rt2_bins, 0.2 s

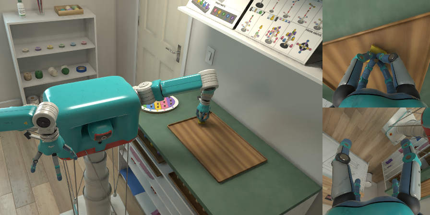R 341 -245 323, 0 0 -100, 0 100 0, 126, tips 0 -73 123, 72 0 123, 0 72 123, -72 0 123. L 39 686 35, -1 1 -100, -53 85 1, 6, tips 0 10 123, 9 0 123, 0 -10 123, -11 0 123. Base. Camera 1119 -318 1094, -69 44 -57, 48 87 9

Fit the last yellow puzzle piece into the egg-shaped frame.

0 128 128 128 128 128 128 0 128 128 128 128 128 128 128 128 128 128 128 128 121 125 142 128 127 129 255 128 128 128 128 128 128 128 128 128 128 128 128 128 128 128
